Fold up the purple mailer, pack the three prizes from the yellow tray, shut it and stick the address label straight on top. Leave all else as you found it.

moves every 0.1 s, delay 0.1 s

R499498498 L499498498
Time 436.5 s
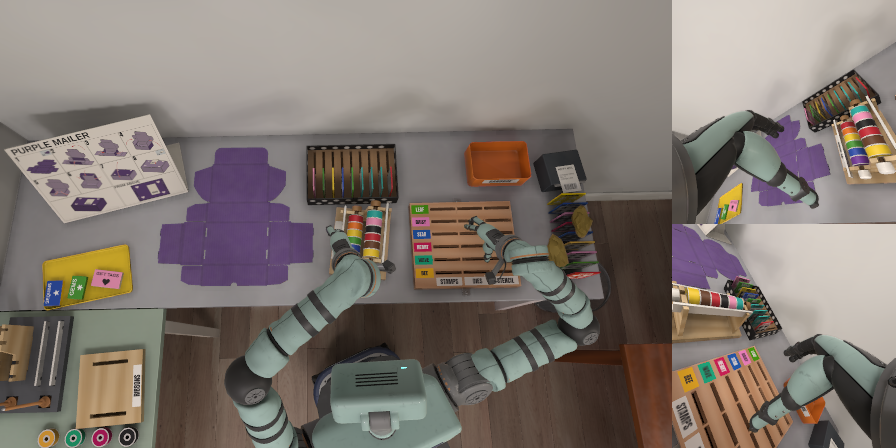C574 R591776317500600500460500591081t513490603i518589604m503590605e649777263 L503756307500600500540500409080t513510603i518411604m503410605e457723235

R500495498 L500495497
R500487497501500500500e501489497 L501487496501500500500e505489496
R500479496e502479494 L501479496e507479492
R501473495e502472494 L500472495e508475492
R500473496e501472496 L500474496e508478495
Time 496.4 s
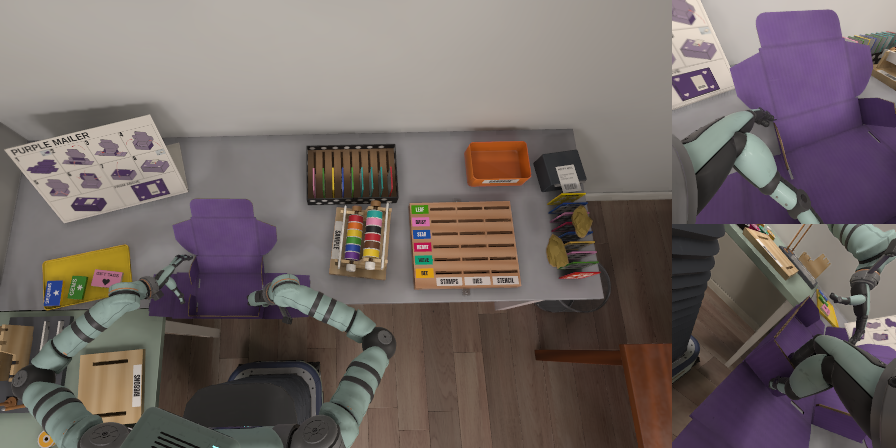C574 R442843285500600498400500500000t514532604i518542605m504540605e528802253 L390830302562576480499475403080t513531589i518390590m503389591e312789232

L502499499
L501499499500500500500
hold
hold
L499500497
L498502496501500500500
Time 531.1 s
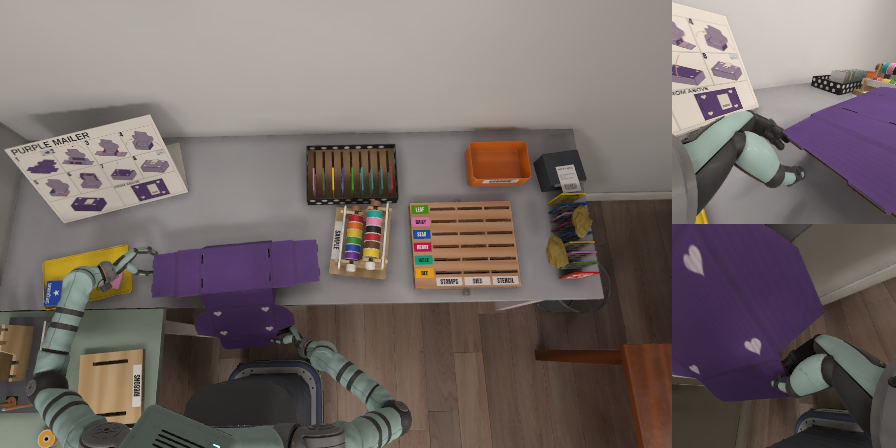C574 R446877259404522482498558581000t513535604i517544605m503545605e540824204 L357835313574566486478504403037t512485604i518435606m504436605e312800225

R499494498498500500500t502521490 L472486489502500499500
R498479496493501499500 L479479483506501497500
R498465495488502498500t502520490 L490473479509502495500
R498460495486501499500t502520491i500486494 L495471477511503494500
R497460496484501500500 L497471478511503493500e497507476
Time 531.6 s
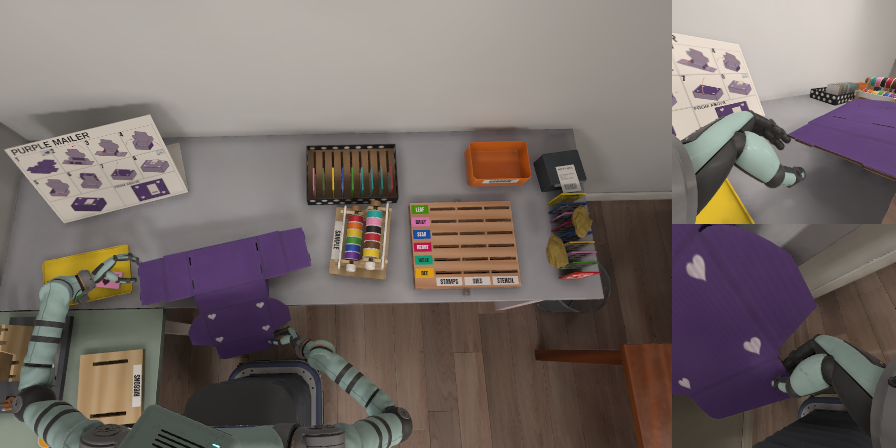C574 R445864257404521480501570571000t512535604i516545605m503545605e541823201 L347823304578562492476518404037t512486604i518436605m504436605e307797214

R496458498483500500500 L498471479511503493500i500501500e501512478
R496455501483500501500t504518491 L501472479511503493500e505517479
R495451503482501501500 L505473479511503493500e506518481
R494449505481501502500 L509473479511503493500
R494449508481501502500 L513473479511503492500
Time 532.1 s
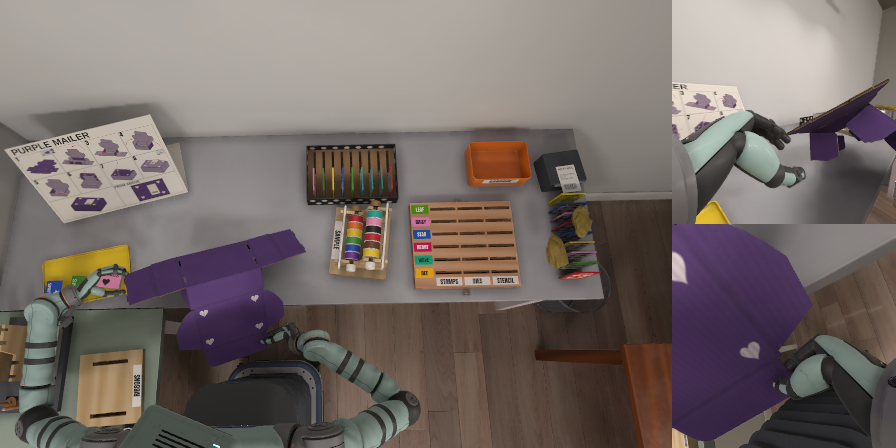C574 R442839258404513476501590544000t510534603i514544605m503546606e546815216 L349808294585553501475540412037t512485604i518436605m504436605e308805202

R495449509482500502500 L515473480511503492500e512519487
R496450508482500502500 L516473480512503493500e515522490
R498452507482500501500 L516473480512503493500e513518491
R499454508483500500500t507519492i502488494 L516474480511503493500
R499455509483500500500 L517475481511503493500
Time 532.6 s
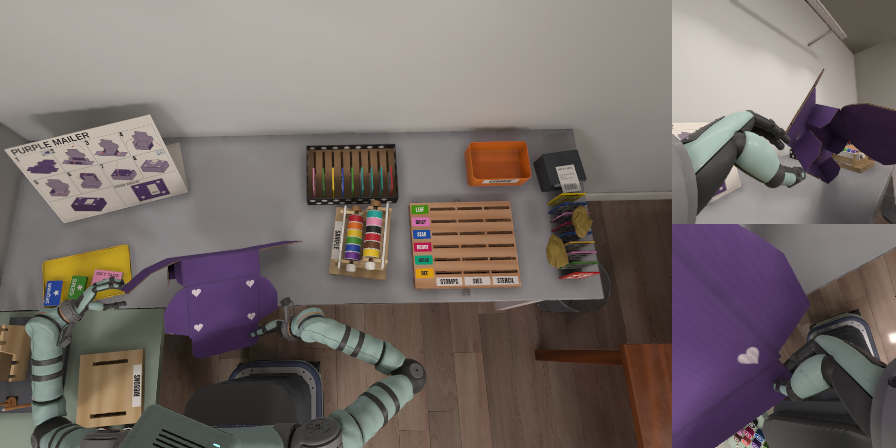C574 R441813263404503474500599511000t508534603i514543604m503547606e547800236 L357794283591541507478561424036t512485604i518436605m504436605e314814195

R499456509482500500500 L519477482511503493500
R499458508482500500500e495475523 L522480482511503493500
R499460509483500500500t509519493m502489494e493478521 L526483483511503493500
R499462510483501500500e493478519 L529485484511503493500
R499465509483501499500e493480517 L529487485511503493500
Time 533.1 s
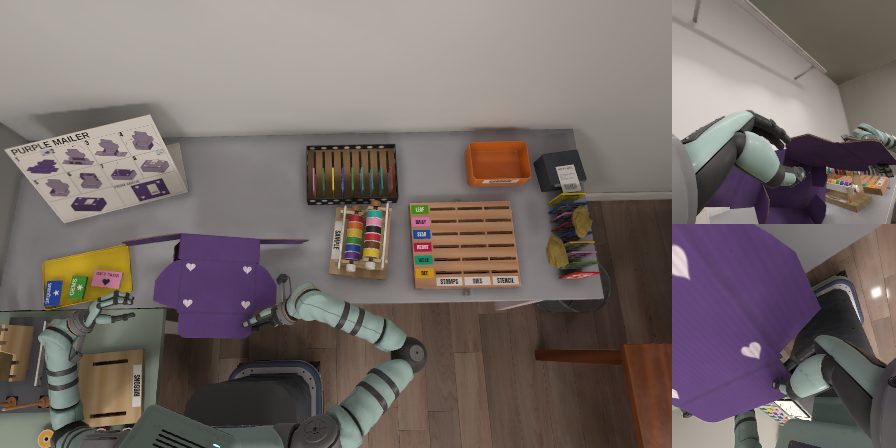C574 R440791268403495474500598479000t513533604i514543604m504544604e545786248 L370783274596527510484578440036t512485604i518437605m504436605e324823192

R500469508484500500500 L530488485512503494500
R500474508486500501500 L530488484512503494500
R500480507489500500500 L526489486510502494500
R500489504t503520491m499493496 L514493492
R500500498501500500500 L500499499500500500500
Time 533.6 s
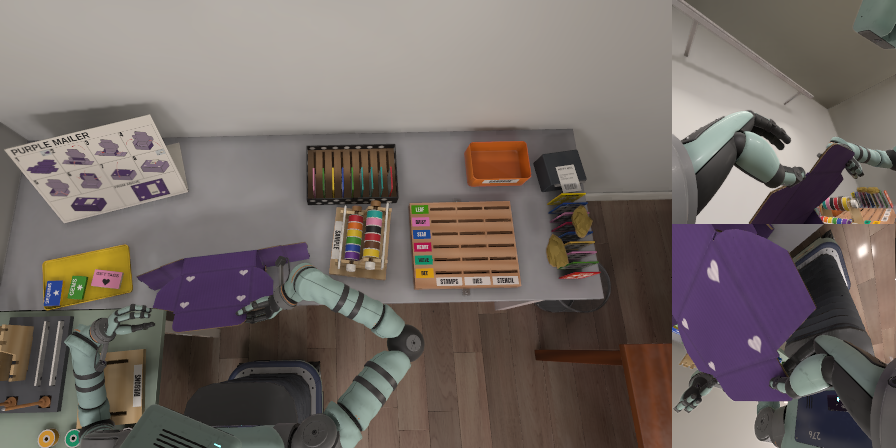C574 R440779272403490476501590457000t514533604i514543604m505543604e542779254 L382779268598517510489588454036t512485604i518437605m504436605e334830193

hold
Rt502521491i502487494m500495498
hold
hold
Ri499489495
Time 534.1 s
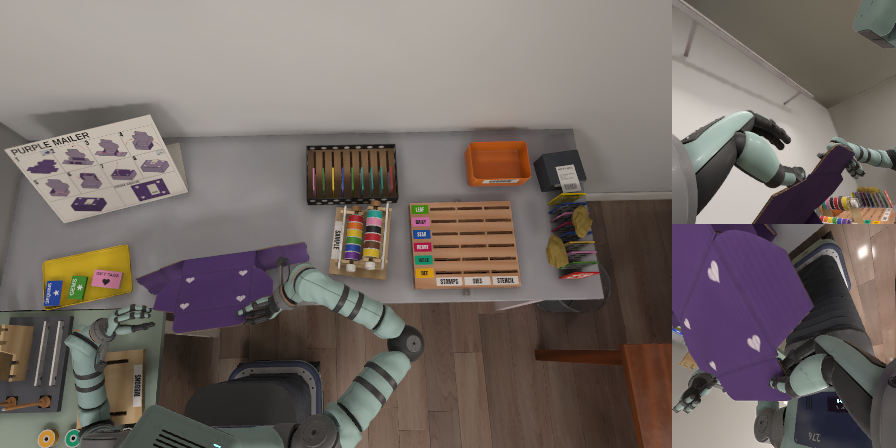C574 R440780271403490476501591459000t515533604i519544605m504542604e543780253 L382778268598517510489588454036t512485604i518437605m504436605e334830193

Le493496499
Le488492497
R499498499 Le487491497
hold
hold
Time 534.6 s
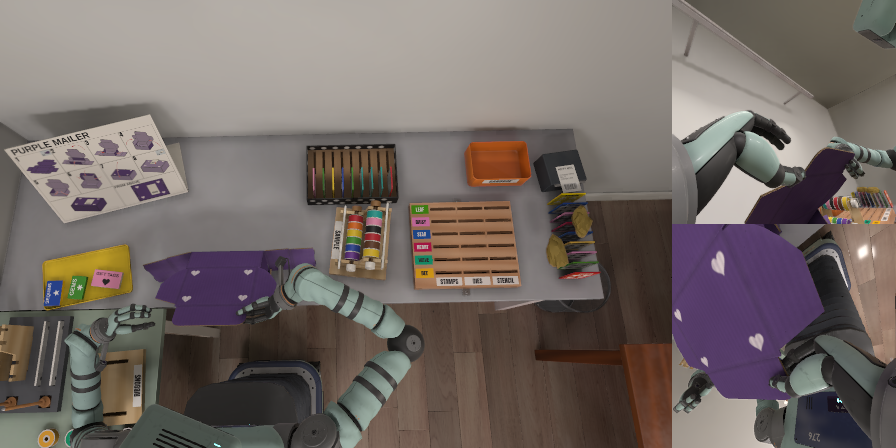C574 R440780271403490476501591459000t515534604i519544605m504543605e543779253 L382779268598517510490588454036t512485604i518437605m504436605e329827192

hold
hold
Rt500520491
Le490493499
Le479484496
Le476480496
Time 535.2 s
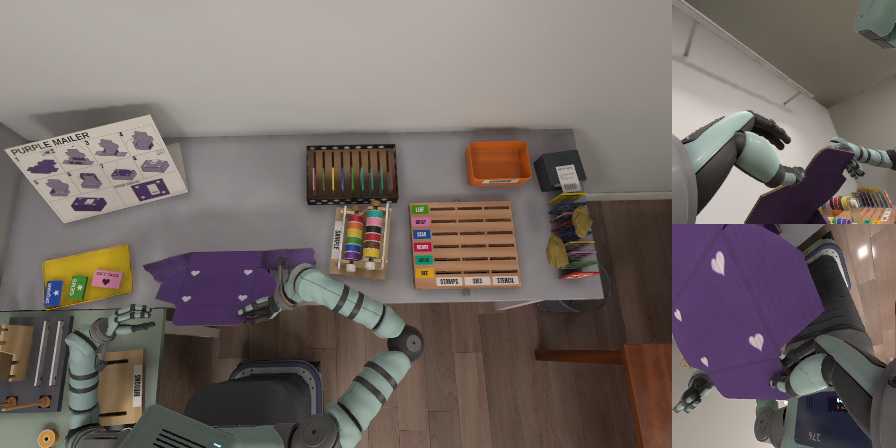C574 R440780271403490476501591459000t515534604i519544605m504543605e543779253 L382778268598517510489588454036t512485604i518437605m504436605e325824191

Le477479497
hold
hold
hold
L514500500495501500500t500499500i500501500m500501500e500500505
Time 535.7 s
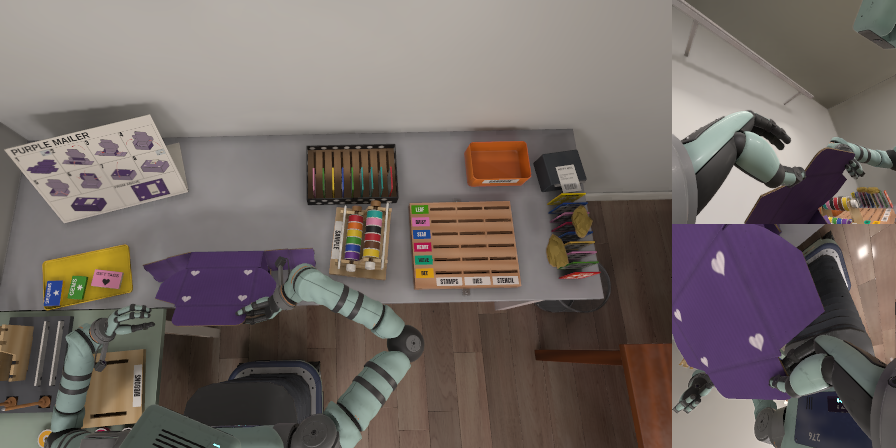C574 R440780271403490476501591459000t515534604i519544605m504543605e543779253 L383779269598517510490588453036t512485604i518437605m504436605e319818190

L527501501490502501500t501494499i500504499m500502499e503503510
L532501502492501501500t500498500i500503500m500503500e509509514
L533501503495500500500t500498500m500501500e513512516
L528500502t501493499i500505499m500503499e511509515
Rt499520491 L521499501t500497500i500504500m500504500
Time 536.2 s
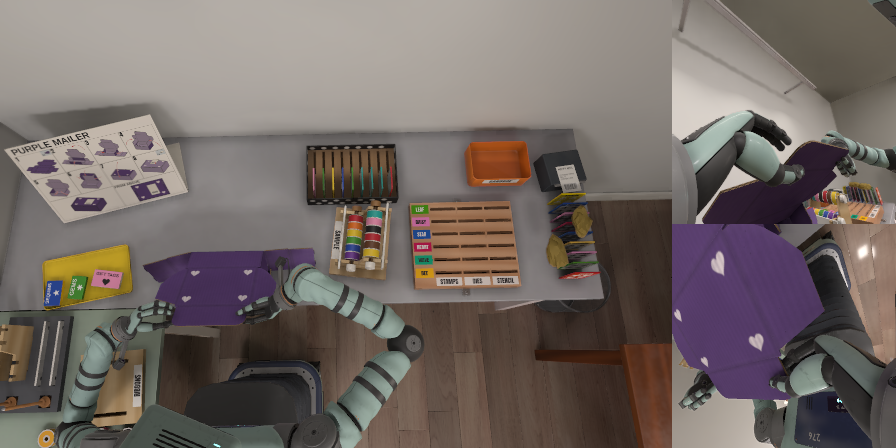C574 R440780271403490476501591459000t515534604i519544605m504543605e542779253 L398780270598518506488582444029t513482604i518440605m504439605e323822197

L511499500t500497500i500504500m500505500
Lt499498501i500503501
Li500504500m500505500
Lt500497500i500505500m500505500
L501499499t500496500i500505500m500505500
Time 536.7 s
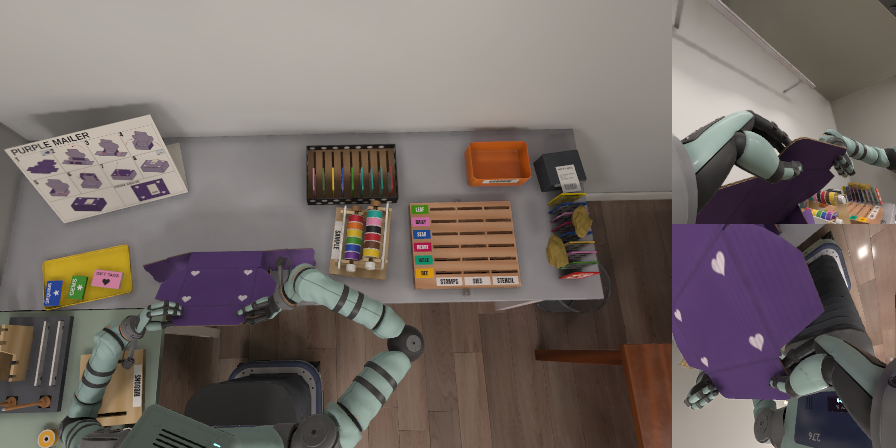C574 R440780271403490476501591459000t514534604i519545605m504543605e543779253 L401780270598518506488582444018t512477604i518447605m504446605e324823198

Lt500496500i500505500m500505500
Lt500496500i500505500m500505500
Lt500496500i500505500m500505500
Lt500496500i500505500m500505500
Lt500496500i500506500m500505500
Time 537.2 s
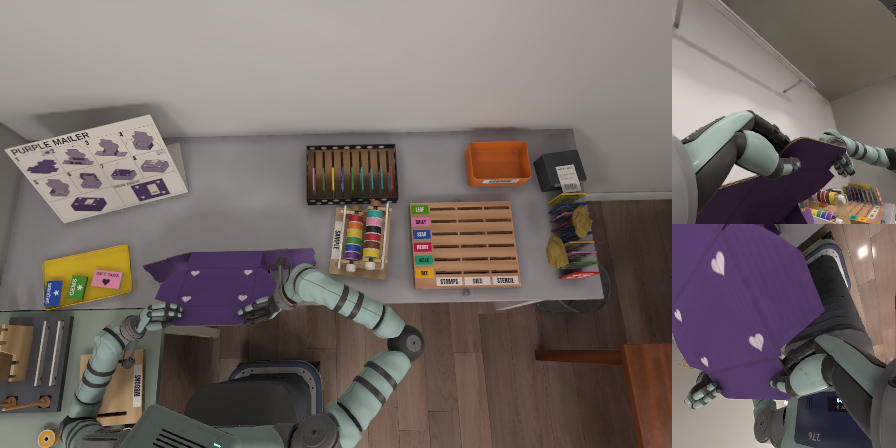C574 R440780271403490476501591459000t514534604i519545605m504543605e543779253 L401780270598518506488582444006t513472604i518454606m504453605e324823198

Lt500495500m500505500
Lt500495500i500501499m500504500
Rt499515494i498491497m500496498 Lt500497499i500504498m500501499
Rt499505498i499497499m500499499 Lt501489496i499509497m500503498
Rt500499500i500501500m500501500 Lt502481491i498513494m500505496
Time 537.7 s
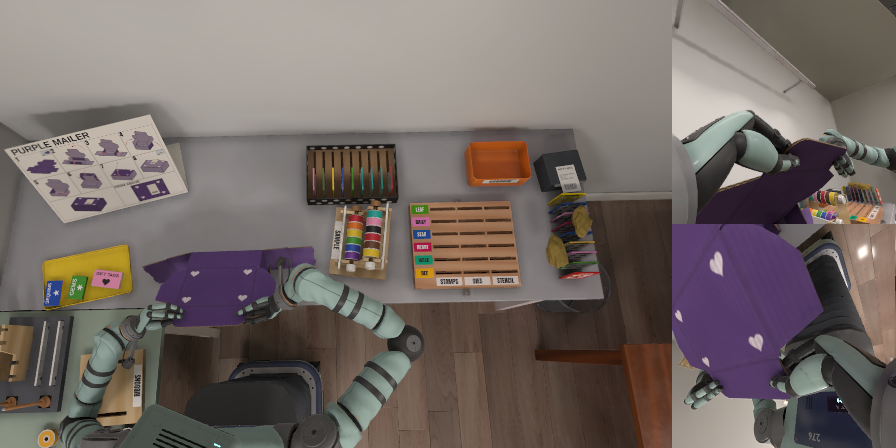C574 R440780271403490476501591459000t514534604i518545605m503544605e543779253 L401780270598518506488582444000t513470605i518458605m504457605e324823198

Rt500499500 Lt503478490i498513494m500506497
Rt500498500i501502500m500502500 Lt502477490i497514493m500507497
Rt500498500i501502500m500502500
Rt500494500i500506500m500507500 Li496515493
Rt499489500i500513499m500512500 Lt503477490
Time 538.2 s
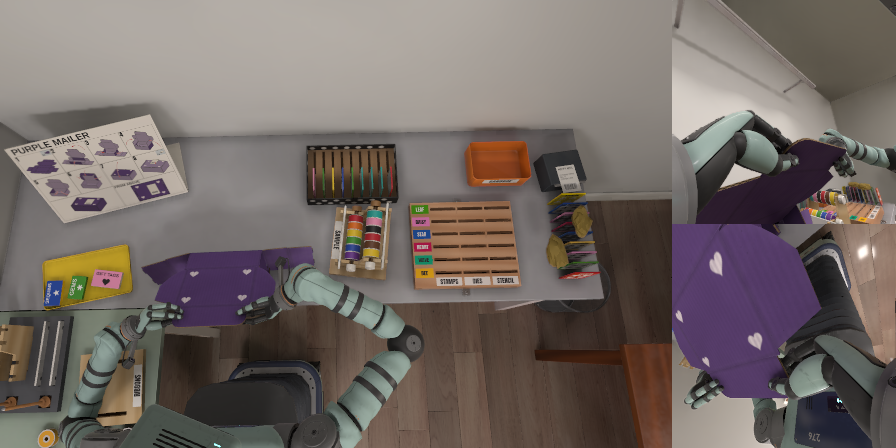C574 R440780271403490476501591459008t514529605i519550605m504549605e543779253 L401780270598518507489582444000t512468604i517458605m502458605e324823198

Rt499487500i499514500m500514500
Ri499510500m500511500
Rt499494500
hold
hold
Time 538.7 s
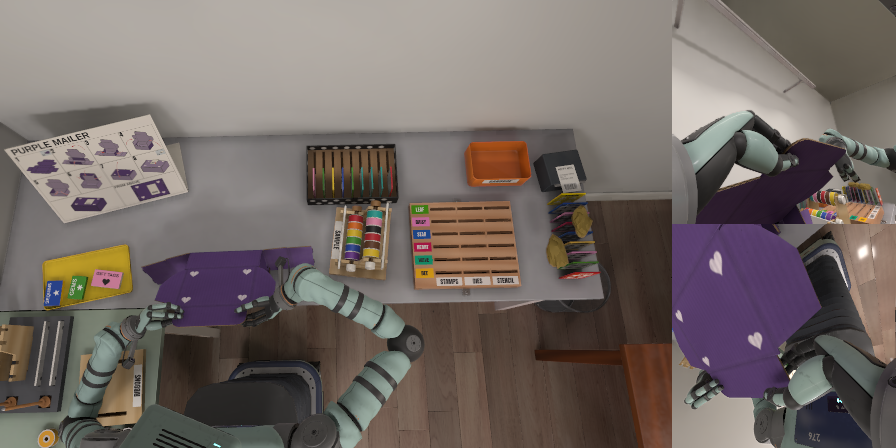C574 R440780271403490476501591459032t513517605i518562605m504562605e543779253 L401780270598518506489582444000t512468604i517458605m502458605e324823198

hold
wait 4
R504499499t500497500i500502500m500503500
R522499500505501501500t500492500i500508500m500508500
R539499501510501502500t500488500i500512500m500512500 L500498500499501501500
R533503501514499501500 L500493505496501501500
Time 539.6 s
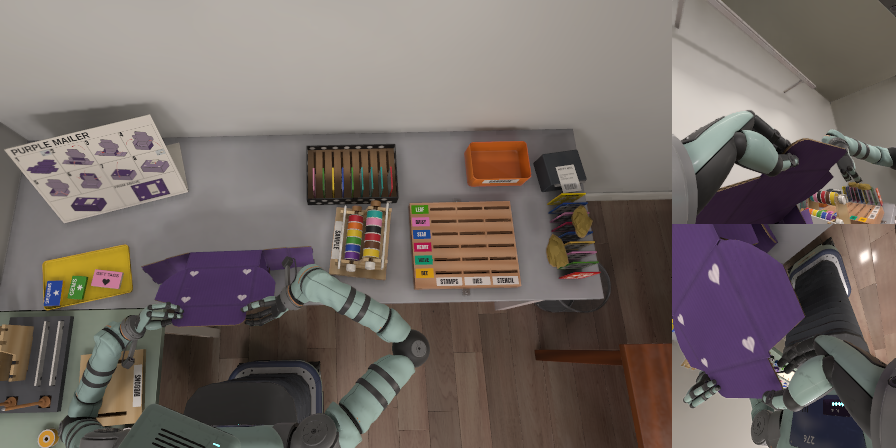C574 R449781272403491477499594466045t513511605i518568605m503568605e549778247 L401780271598519506488581443000t512468604i517458605m502458605e323822199

R517507503516498498500 L499489511492501500500
R508509505518498497500 L497488515489502500500
R506509505518498497500 L496487517488502500500t502477490
R507508504518498496500 L497484523487502499500
R508508503518498496500e503505494 L497481529485501499500
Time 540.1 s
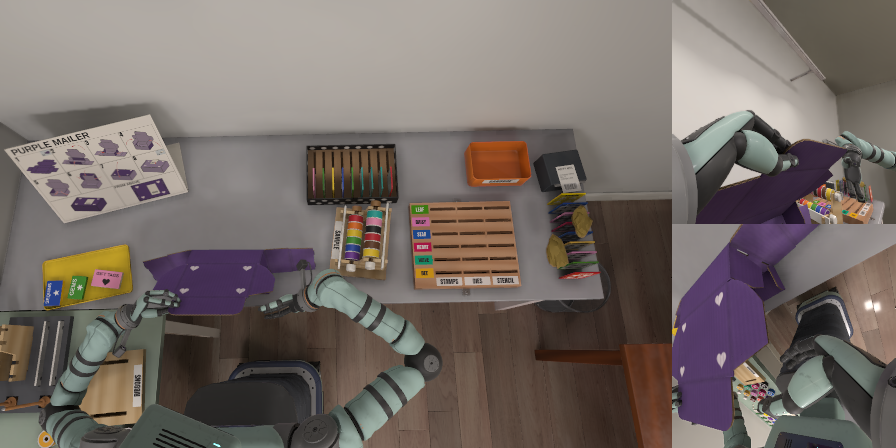C574 R455786275404504472505600498057t513505605i518574605m503574605e553777242 L399774280598519498486568428000t512469604i517459605m502458605e314810211

R509509503518498497500 L498482533484500499500
R508509504518498497500 L498484535483500499500
R508509504517498497500 L500487534483499499500e496470529
R508508504517498497500 L501491533483498500500e498470527
R508508503518498497500 L502494532483498500500e498468525
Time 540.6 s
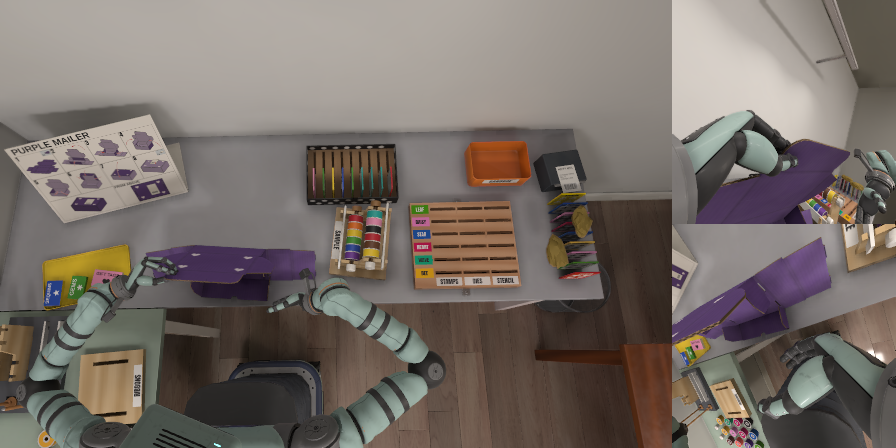C574 R460793278406521472510593536057t513505605i518574605m503574605e555781237 L399766301599515492487539409000t512468604i517459605m502458605e310792227

R508509503518499497500 L502496532483498500500e500467524
R507509503518499497500 L502499533484497501500
R507508503518498497500 L503503533484497502500
R508509503518498497500 L504506529483497502500
R508509503518498497500 L504508526484497502500
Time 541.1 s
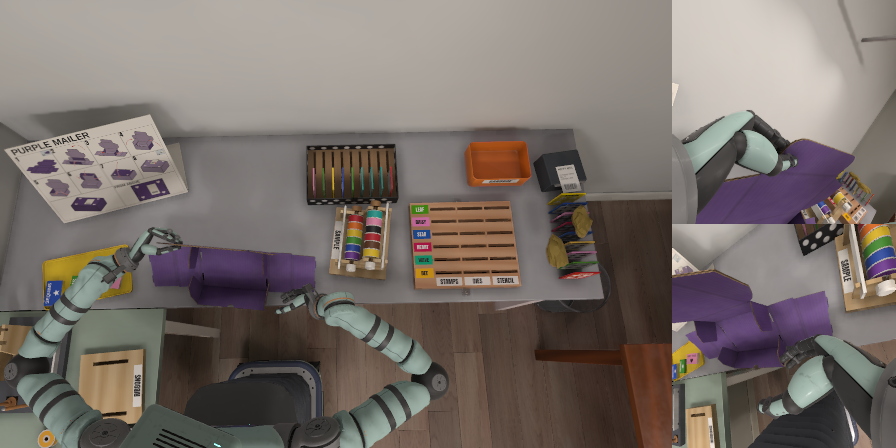C574 R465799280409535479513574566057t513505605i518574605m503574605e558786229 L401768319599513492490508401000t511468604i517459605m502458605e312777240

R508508503518498497500e500518486 L503511524485497502500i499514494m502508496
R507509502517499497500 L503514523484497502500
R507509502517499497500 L503517523484497502500
R507509503518498497500 L502519522485498502500
R507510502518498497500 L501521521485498501500e516502516
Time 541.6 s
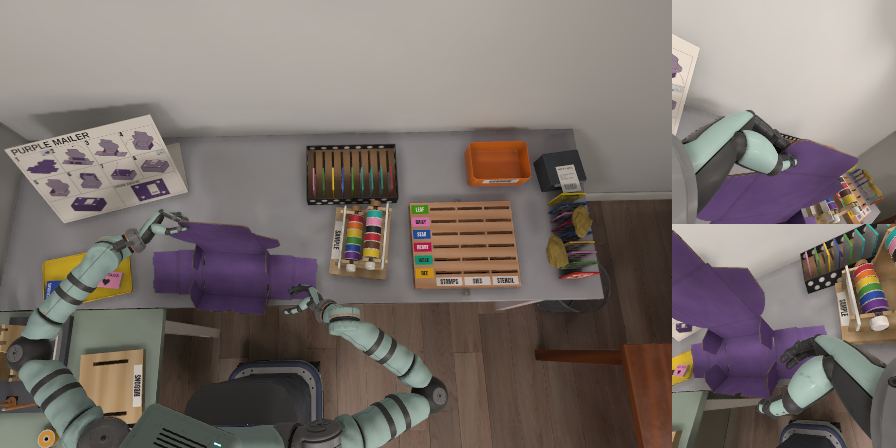C574 R469804283411545488514550585057t513505605i518574605m503574605e558795220 L402776331599514491494481402000t512468604i518459605m505457605e318771249

R507509501518498497500 L500523521485497501500e517504516
R506509499517497497500 L500526520485496501500
R505510498516496496500 L500528519485497501500
R504508499515493496500 L498530518485497501500e521513514
R503507499513490495500 L498531517485497500500e523518513
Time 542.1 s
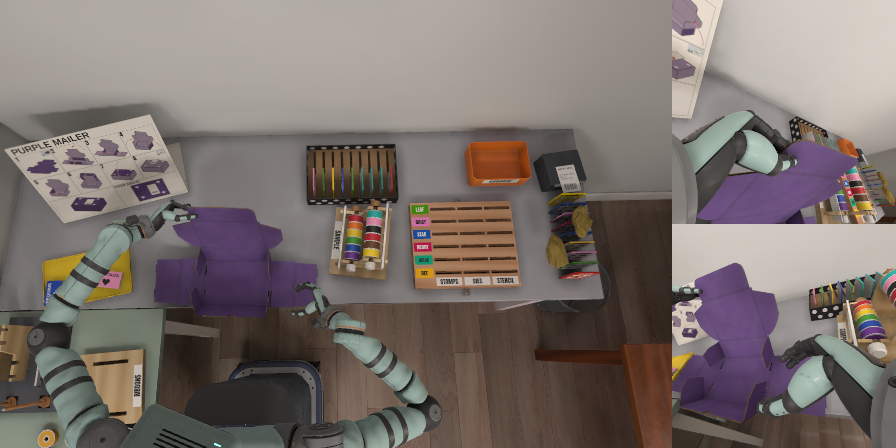C574 R472810283415553496508520598057t513505605i518574605m503574605e555805209 L401792343599512493499453412000t512468604i518459605m505457605e328775257

R502507498512488494500 L498531516485497500500e525516513
R502507497511488494500e499503498 L498529514486497500500t504477490i498513494e525514513
R502504498506493496500e499503499 L498517508492498501500e516508508
L499505501
hold
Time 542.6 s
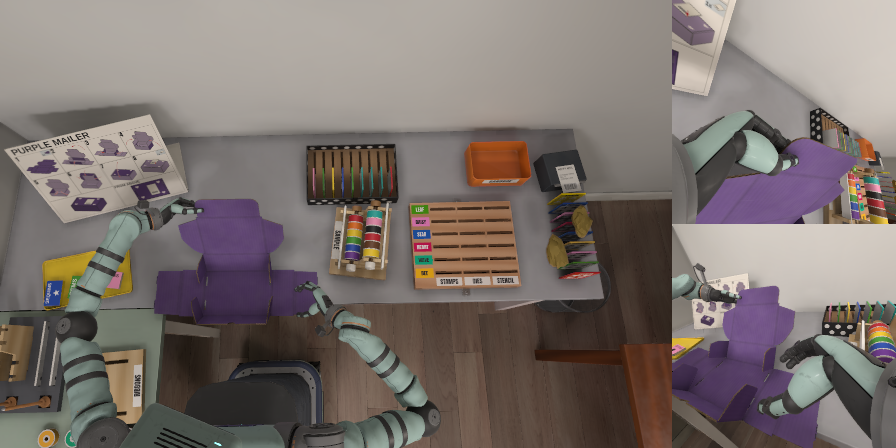C574 R473814283421560492494505600057t513505605i518574605m503574605e555806207 L401804349599511494502437422000t513468604i519458605m505458605e337780262

R499498498
hold
hold
L499498500
R500498499501500500500
hold
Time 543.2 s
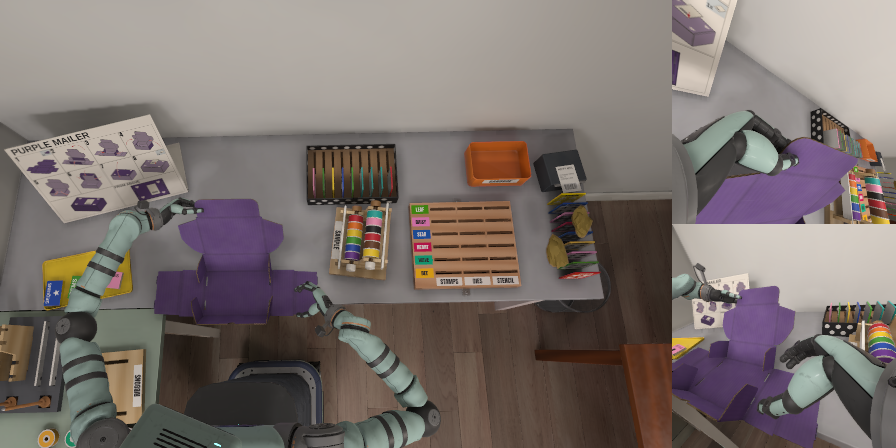C574 R473814283421560492494505600057t513505605i518574605m503574605e555806207 L400804349599511494502437422000t513468604i519458605m505458605e337780262

hold
R500502498505495497500 Lt502483493i497511495m499506496
R500506496510489494500 Lt501494498i499504499m500502499
R501508496512487494500 Lt500501500i501500500m500499500
R502507495512488494500 Li501499500
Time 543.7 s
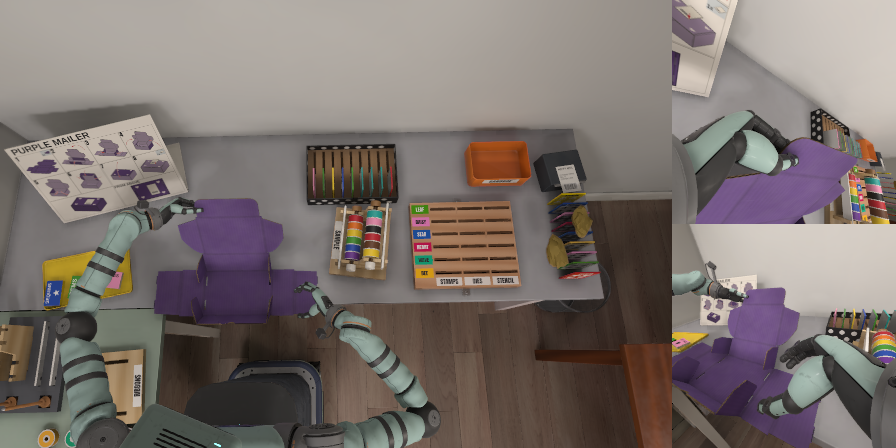C574 R474817282426566490481493598057t513505605i518574605m503574605e555806206 L400804349599511494502437422000t513469604i519458606m504457605e337780262

R502507495512488493500 Lt500502500i501498501m500498500
R501507495511488493500 L497497499t500499500i500499500m501500500
R501507494511487494500 L483494500t500502500i500496501m501497500
R501508494512487494500e496506498 L471492499501501500500t500508500i501487500m500491500e496503497
R501507495512488494500e495507499 L478494492505505502500t500515499i500478498m499487500e495506495
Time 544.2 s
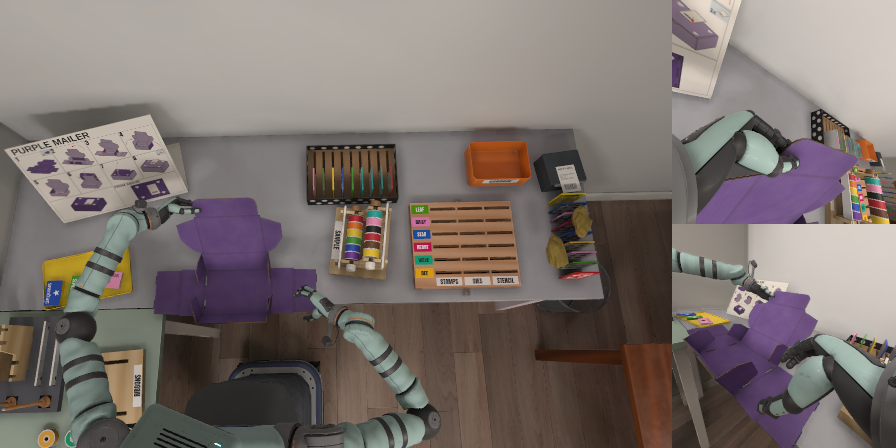C574 R475822279437577490457476587057t513505605i518574605m503574605e555807204 L394802350599512493502438422006t513473605i519455606m505453605e335780261

R501507495512488493500e496505500 L492497486509509505500t500518499i499478498m499483500
R501508495512488493500 L498499483512511506500t500518500i498480499m499482500
R502508494512488494500 L499499483513512506500t500518500i499483500m499481500
R502507494512487494500 L500499482512512506500t500518500i499484501m499481500
R501508494511488493500 L500498482512512506500t500517499i500483500m500480500
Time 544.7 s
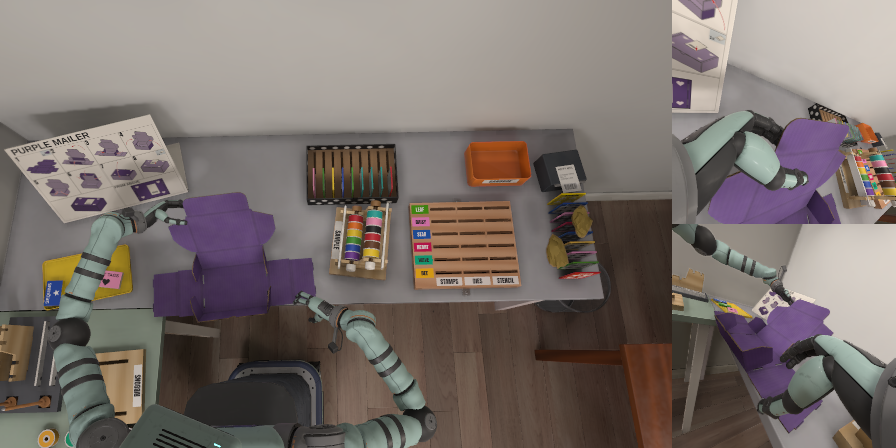C574 R476827277447585495437465569057t513505605i518574605m503574605e553810203 L391803342595524479493453412055t513496605i518427605m504430606e331783257

R501511491509489491500 L499499482512512506500t500514497m500483499
R500514488507489490500 L499499483512512506500t500507498i500492498
R500515487507490490500 L499498483512512506500t500502499i500497499
R500516487507490490500 L499499482512512506500m500499500
R500515487506490490500 L500499482512512506500
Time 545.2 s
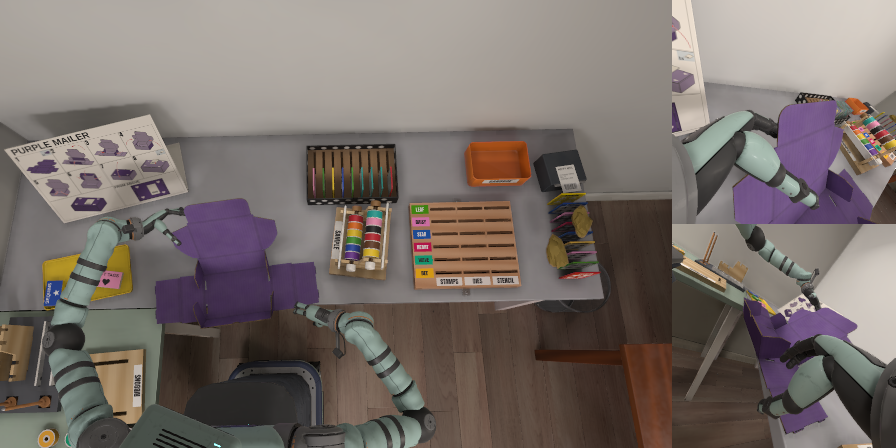C574 R477835272463593500419468548057t513505605i518574605m503574605e553810202 L391803332585541467476473407080t513511603i518413605m503410605e327784253

R500516487506490490500 L501499483512512506500
R500517488506491491500e497505498 L502499483512512506500
R500520489506492492500e494509494 L504500484512512506500
R501529491505498498500 L506501484512512507500
R502539492503504504500 L508501484512511506500
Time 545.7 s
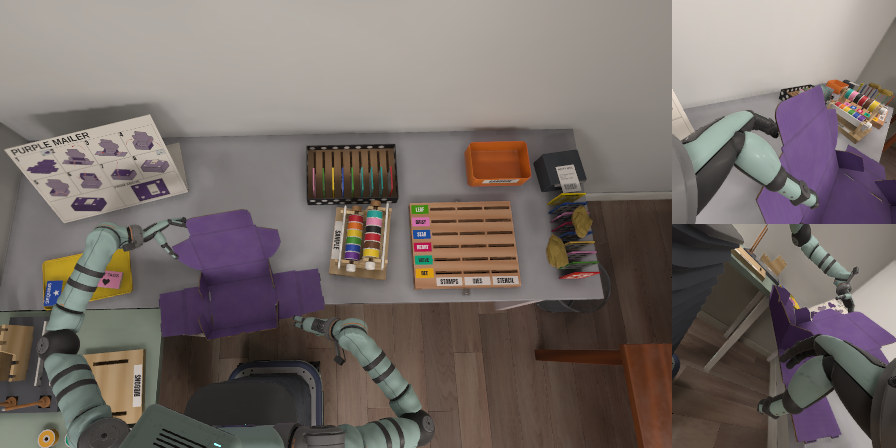C574 R478846266478597507408477531057t513505605i518574605m503574605e550814197 L391805323570559461457491410080t513511603i518412605m503410605e324785251

R502543492503506506500 L510502485512511506500
R502540494503506506500 L511502486512512506500
R501524497501504504500 L512503486512512506500
R500507499 L512504487512512506500
L511504486512512506500
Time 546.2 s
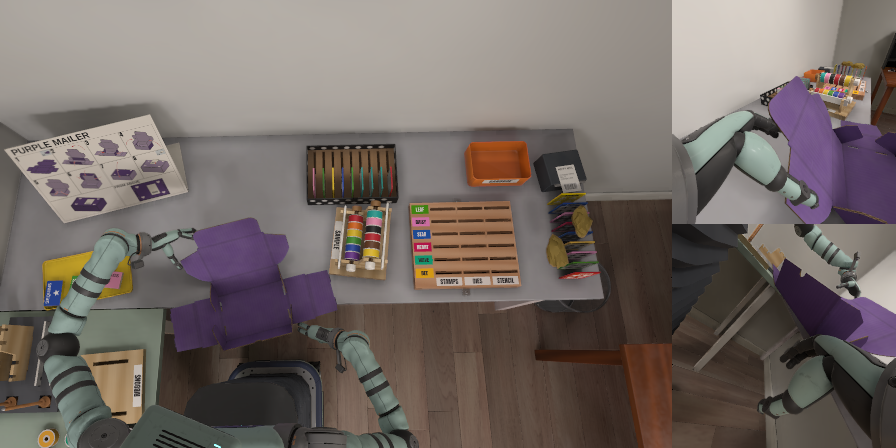C574 R478865264470594512413467537057t513505605i518574605m504574605e542821187 L397807316553576463439505421080t513511603i518412605m503410605e325786250

L511504485512512506500
L511503485512511507500
L512503486512511507500
L512503486512512506500i500498499
L512504485512512506500
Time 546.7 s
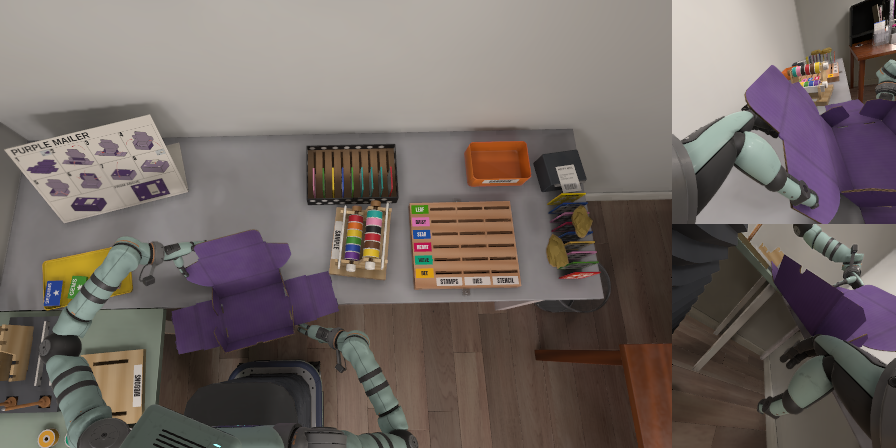C574 R478865264470595512413467537057t513505605i518574605m504574605e542821187 L403811309536589473422512439080t513511603i518412605m503410605e325788250

L512505485512512506500
L513505485512512507500i500498499
L513506485512512507500t499499500
Rm500501501 L513506485512512506500
L513509485512512506500i500497499
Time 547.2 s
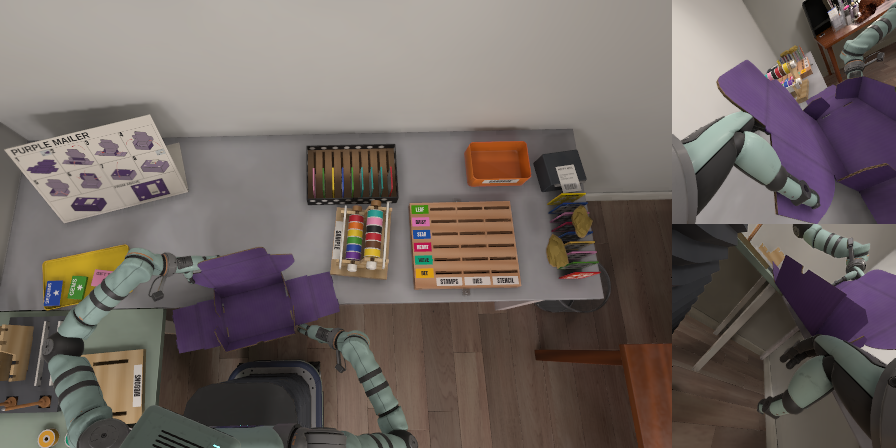C574 R478865264470595513413467537056t513505605i518574605m504574605e542821187 L408813302520597488409514461080t514511603i518414605m503410605e326789251

L513513486511511507500t498499500
L515523487508508508500
L519533488505505509500i500497499
Rm500500499 L520538491502501509500i500498499
L519545493500499508500t499499500i500499500
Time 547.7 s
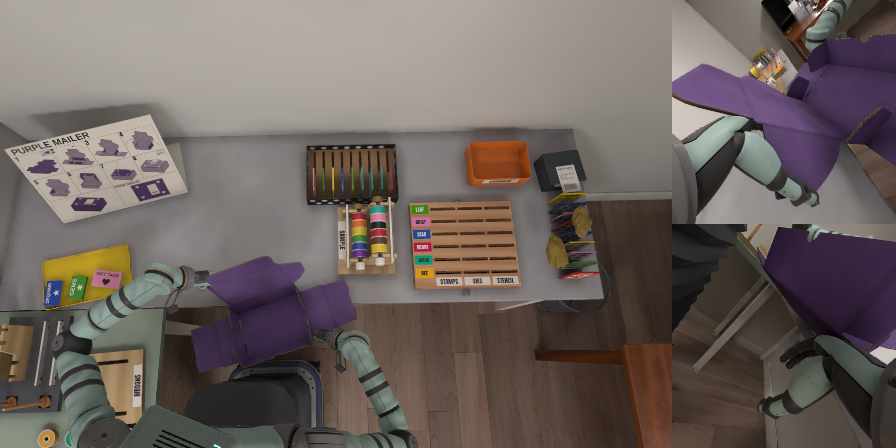C574 R479865264469594513414466538057t513505605i518574605m504575606e542821186 L417825296504600500403504476080t511510603i518410604m503410605e332793253

L514554495t500498500
L509558497500499504500t500497500
L504542499t501497501
R495500501498498496500 L505529497t501497501
R495499500 L507516496
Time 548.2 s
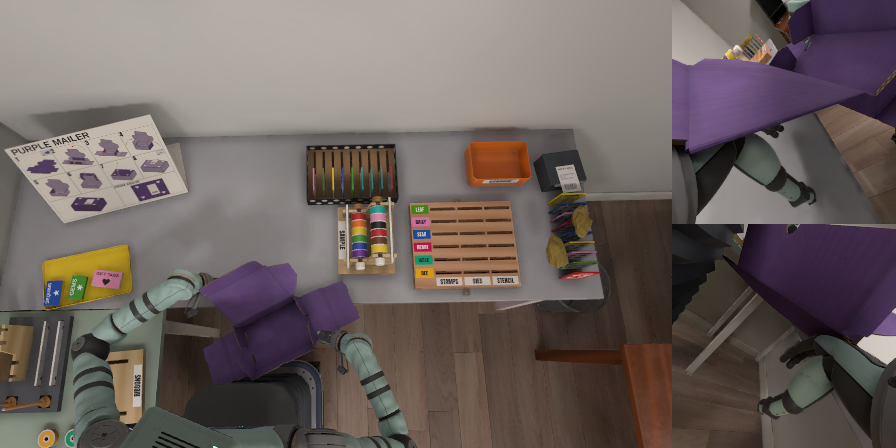C574 R479865264466593516416462539057t513505605i518574605m504575605e542821184 L419846295506600498403505477080t512507603i518410604m503410605e336805248

Lt501499500
L508506496
Lt501500500
hold
hold
R491497501 L504503497t501500500
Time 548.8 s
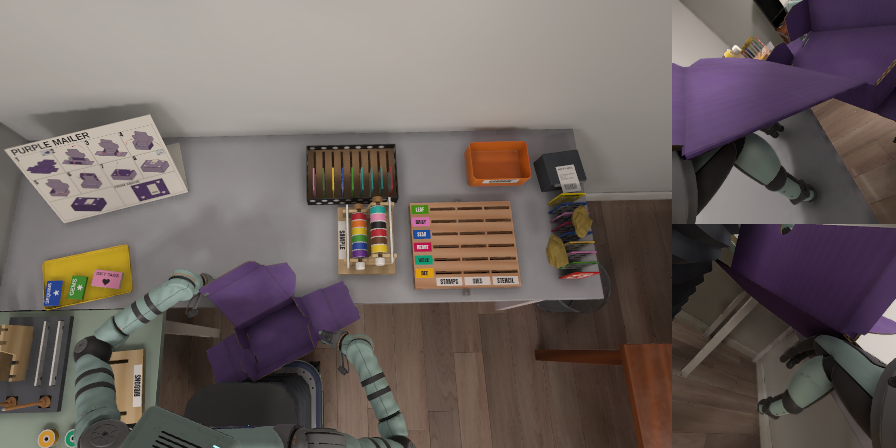C574 R480865264465592517417461539057t513505605i518574605m504575605e541821183 L419847295507600498403507477080t513506603i518410604m503410605e336805248

R488494501 L501499497
R484491502e501502517 L498496498t501500500
R482488502 L494493499
R478485503 L490489500t501500500
R475483504 L487486502
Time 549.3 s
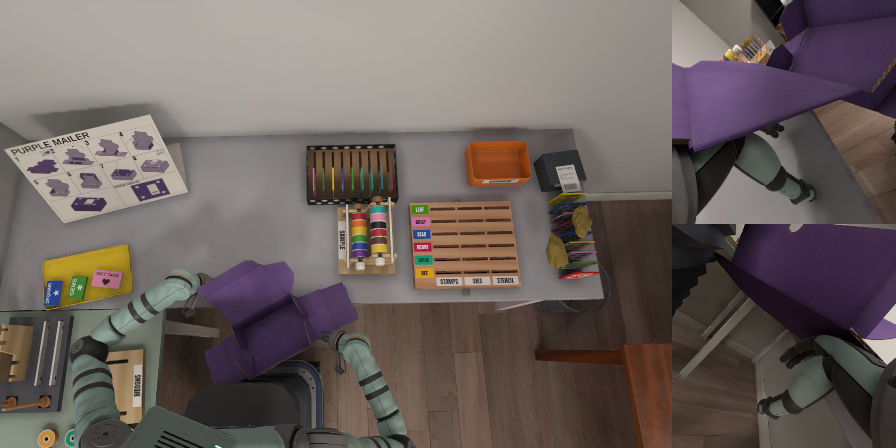C574 R475860265466593516417462540057t513505605i518574605m504575605e541822185 L415843296505600499403504477080t513506603i518410604m503410605e332802248

R475482505 L487485503
R476481505 L486486504
R477482506m500499500 L485486505
R478484508 L484485507
R479484509 L483485508
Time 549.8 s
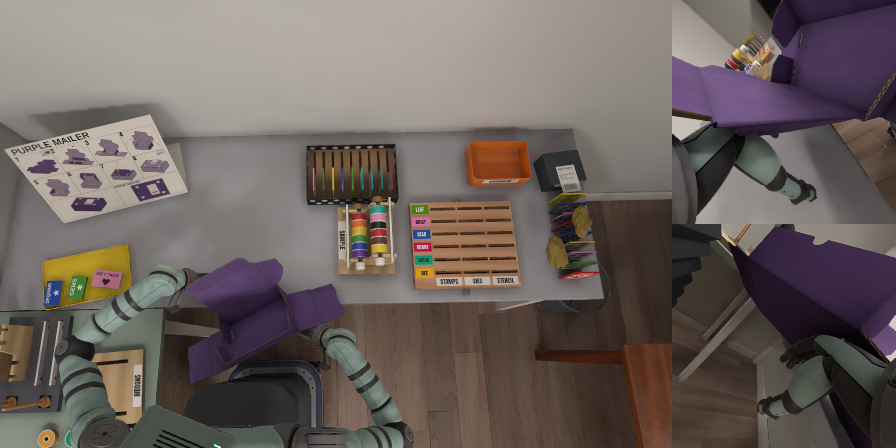C574 R465852268469594514415466539057t513505605i518574605m504574605e539824196 L406835299502600500403502476080t513506603i518410604m503410605e327795248

R480484509 L482486509
R481485510e489506524 L482486510
R482486512e487506524 L483486512
R484488515e488504526 L484488514
R486491517 L485491517
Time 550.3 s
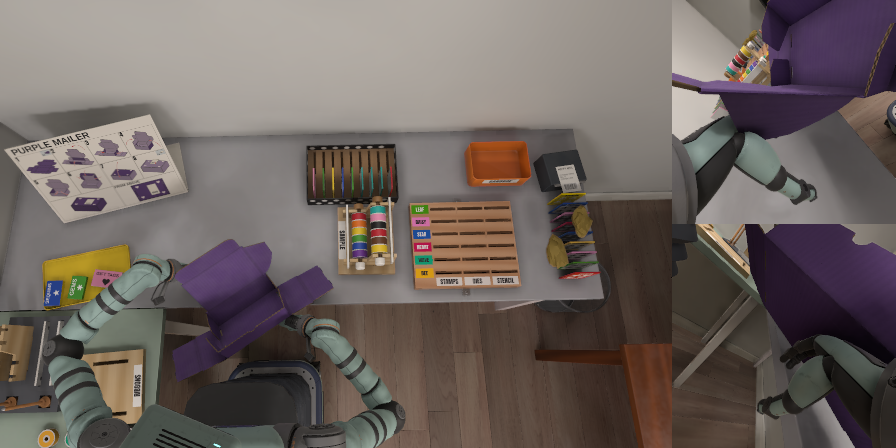C574 R455844274470594513413467538057t513505605i518574605m504574605e534827209 L397829305499600500403499476080t514506603i518410604m503410605e324789249

R488494519 L487494520
R490496521 L490496521
R491497522 L491496522
R491498522 L492497522
R492498522 L492498522
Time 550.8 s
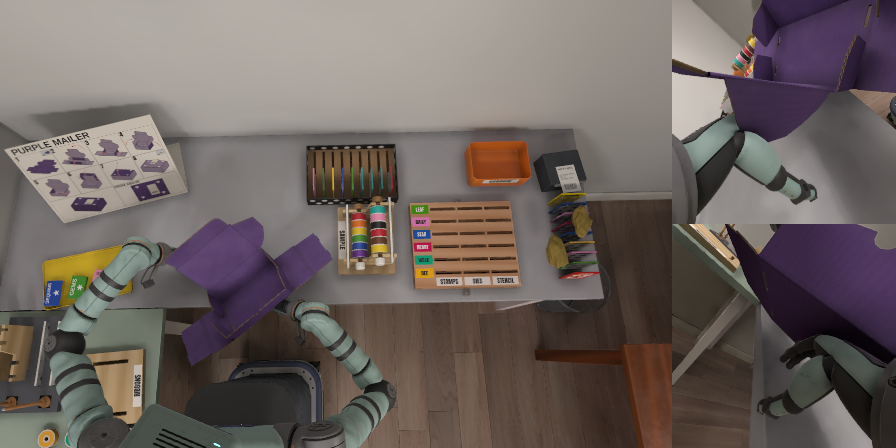C574 R448843286470595512413467538057t513505605i518574605m504574605e528827222 L390827317499600499403499475080t514506603i518410604m503410605e329787253

R492497521 L492499521
R492497518e487500516 L493498518
R494498514 L495498514
R496498510 L496498510
R497498507 L497498507
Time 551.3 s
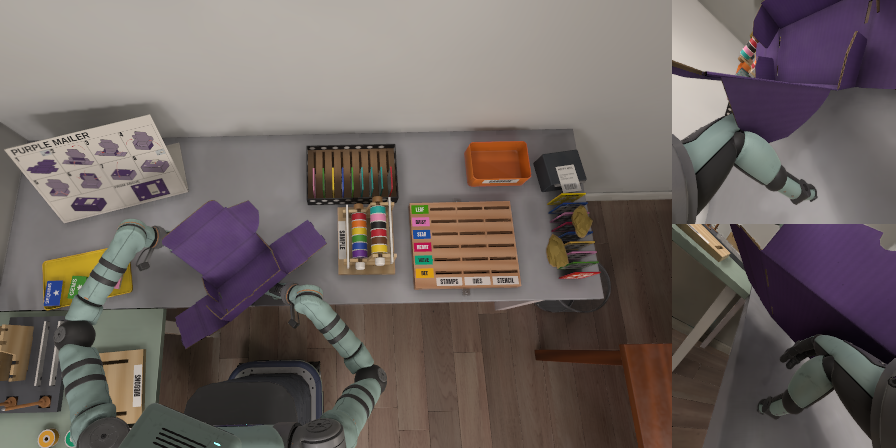C574 R444842297470595512413467538057t513505605i518574605m504574605e523826230 L386827327499600499403499475080t514506603i518410604m503410605e334786258

R499498504 Lt500499500
R500498501 L500498500
hold
Lt499500500
hold
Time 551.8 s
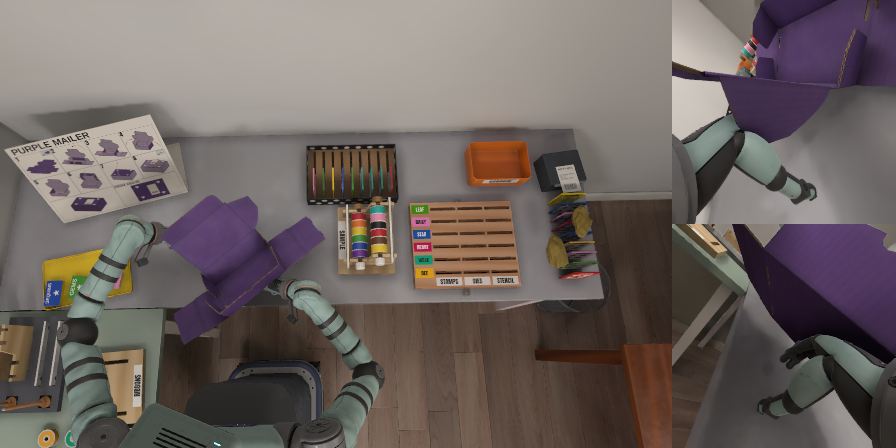C574 R444842298470594513413467538057t513505605i518574605m504574605e522826231 L386826329499600500403499475080t514505603i518410604m503410605e335786259

hold
R502499498 L499502500
R504499497 L497506500
R504499497 L496507500
R504499497 L496506501
